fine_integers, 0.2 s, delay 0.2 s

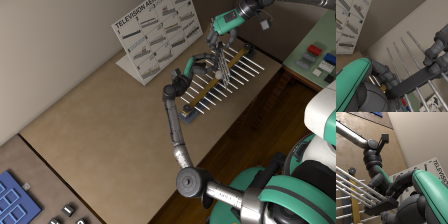R 537 -135 1089, 0 -1 -100, 65 76 -1, 30, tips 15 24 124, 24 69 125, 6 69 125, -10 41 66, -21 39 60. L 545 -129 996, -63 -77 1, -77 63 0, 18, tips 15 -29 124, 24 -62 125, 7 -63 125, -10 -43 56, -22 -42 51. Base. Camera 232 502 1835, 32 -37 -87, -75 -66 0
53681,-13457,108918,10840,29470,-133,3019,1494,2409,12450,2376,6913,12526,634,6943,12528,-969,4066,6563,-2078,3861,5959,54535,-12944,99585,6909,-14518,6917,1830,1463,-2900,12414,2401,-6203,12541,696,-6255,12539,-1026,-4315,5574,-2191,-4154,5096,0,0,0

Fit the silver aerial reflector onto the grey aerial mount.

53707,-13456,108890,10833,29470,-126,1994,1494,2909,12450,2376,6413,12526,634,6443,12528,-971,4067,6538,-2089,3873,5965,54534,-12940,99595,6911,-14516,6915,363,1799,-5411,11457,2169,-4899,12070,604,-5117,12090,-1041,-4346,5558,-2148,-4149,5092,10,-7,1
